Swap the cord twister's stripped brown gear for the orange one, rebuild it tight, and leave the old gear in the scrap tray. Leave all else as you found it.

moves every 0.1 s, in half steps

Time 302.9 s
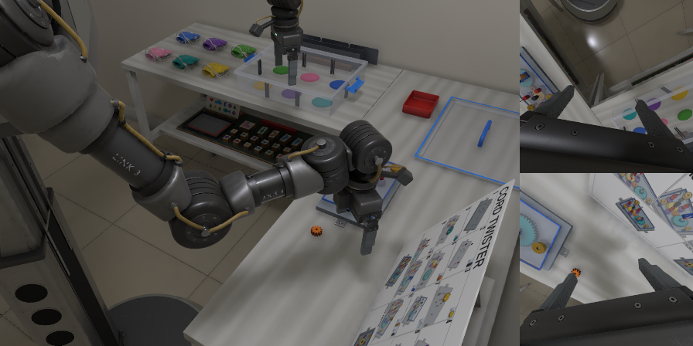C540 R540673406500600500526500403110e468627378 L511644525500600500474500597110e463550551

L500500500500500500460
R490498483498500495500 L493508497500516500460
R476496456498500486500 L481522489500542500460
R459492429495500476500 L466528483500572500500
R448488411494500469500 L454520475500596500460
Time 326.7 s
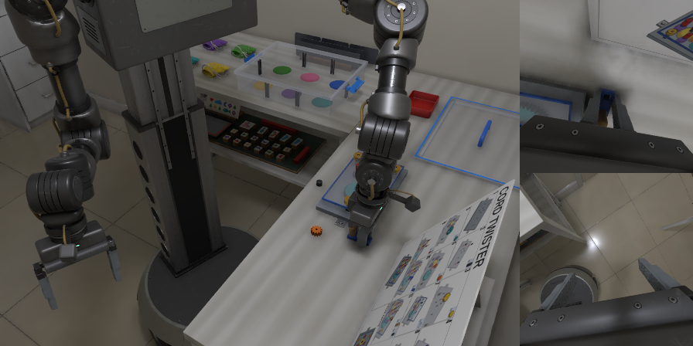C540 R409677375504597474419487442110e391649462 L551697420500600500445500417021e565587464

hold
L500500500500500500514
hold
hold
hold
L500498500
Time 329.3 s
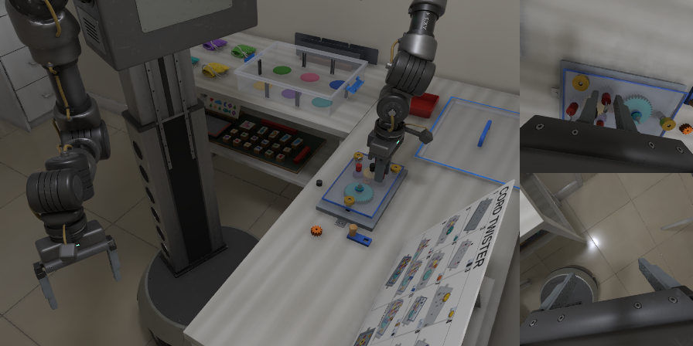C540 R409677376503597474419487442110e391649461 L570688465500600499442500418028e592576505

hold
hold
hold
hold
hold
L500492500
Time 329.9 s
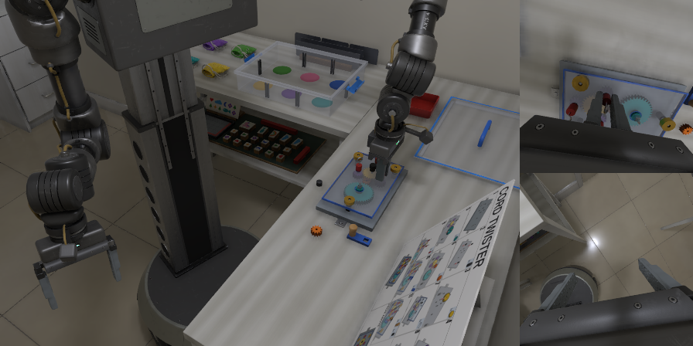C540 R409677375503597474419487442110e391649461 L570688465500600500442500418015e592576504

L500484500
L500478500
L497474501
L497472501e504476500
L500472500
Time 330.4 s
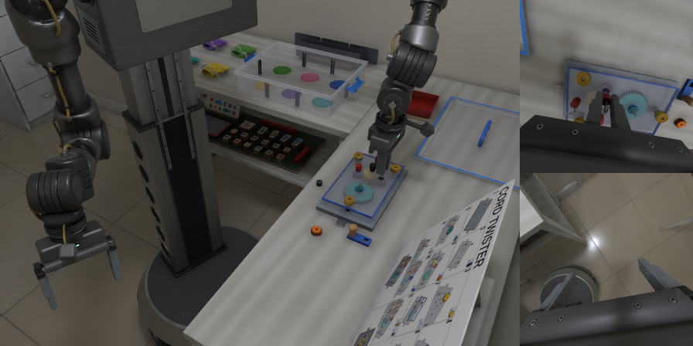C540 R409677375504597474419487442110e391649461 L570683465500600499442499418015e593573505

L500480500
hold
hold
hold
L513496519
L528492541
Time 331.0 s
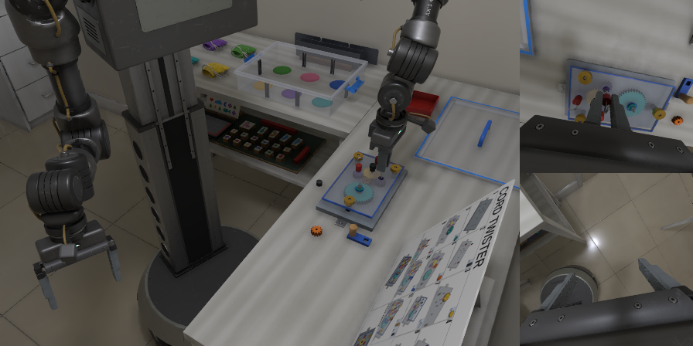C540 R409677375504597474419488442110e391649462 L570681466500600500442500418015e594570506

L544496563e512502582
L549506577
L555522584
L553534578
L546550569
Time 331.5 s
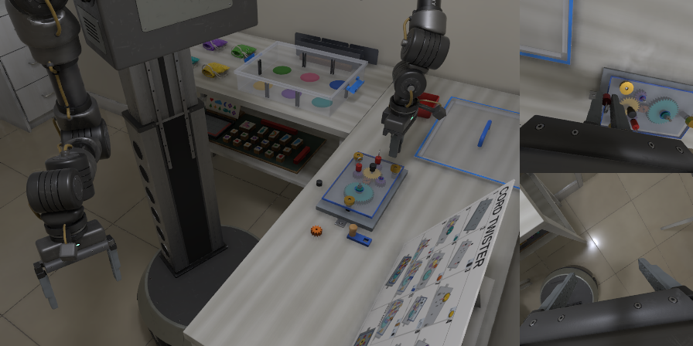C540 R409677376504597474419487442110e391649462 L583684484500600500442500418015e596571526

L537560554
L523564537
L513558521
L506540507
L502520501
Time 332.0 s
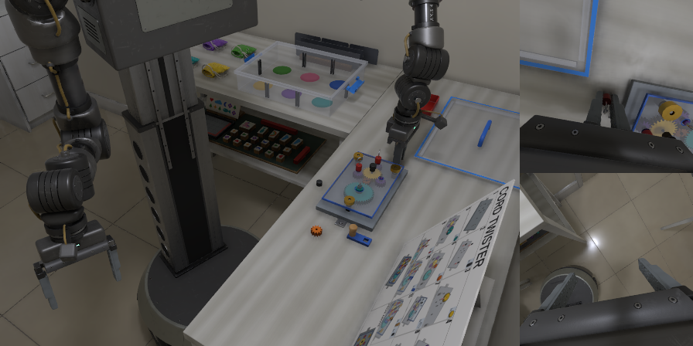C540 R409677376503597474419487442110e391649462 L588697492500600500442500418014e594578530

hold
hold
hold
hold
L501500498500500500514
hold
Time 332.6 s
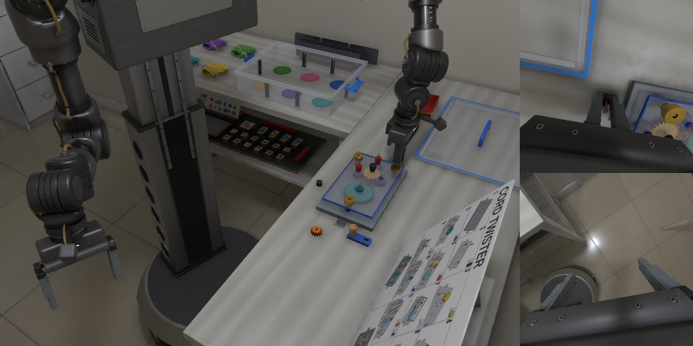C540 R409677375504597474419487442110e391649462 L588698492500600500442500418014e594579529

hold
L500500500
hold
hold
L499484502
L500454500e504478526
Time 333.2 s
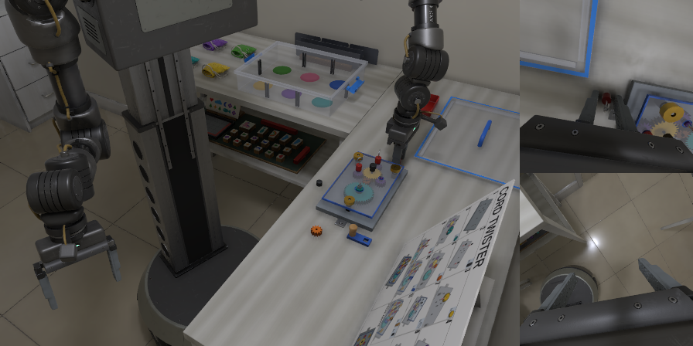C540 R409677375503597474419487442110e391649462 L588696492500600499442500418028e594579530

L495422496500510500500e507460534
L484404491500530500500
L469406482502560501500
L453430473502590501500
L446456465502612501500
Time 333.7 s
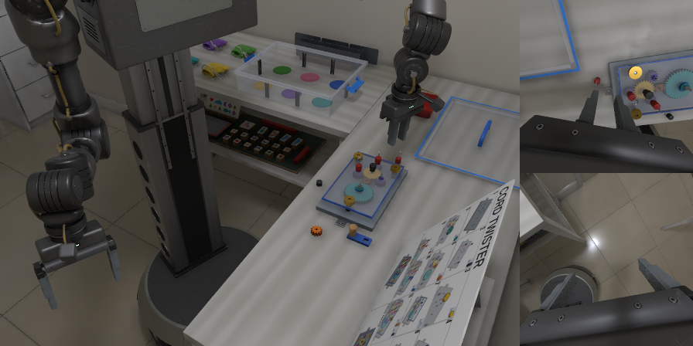C540 R409677376504597474419487442110e391649462 L582677488500600499413500451028e596568534

L440478462500620500500e504488447
L447502466500610500500
L455530473500590500500
L469554482500562500500
L484568491500530500500
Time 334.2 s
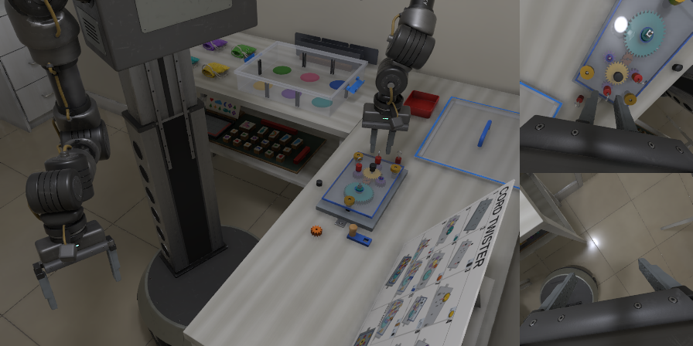C540 R409677375504597474419487442110e391649461 L571682481500600500403500525028e596570522

L496558498
L500536500500500500500
L500514500500500500471
hold
hold
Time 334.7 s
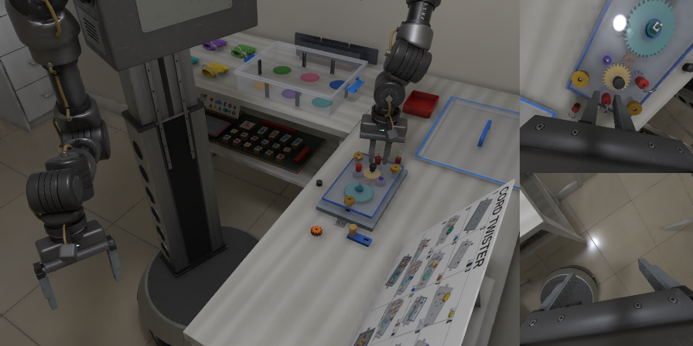C540 R409677375504597474419487442110e391649461 L571688481500600500403500526017e595576519

hold
hold
hold
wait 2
L500492500
L500486500
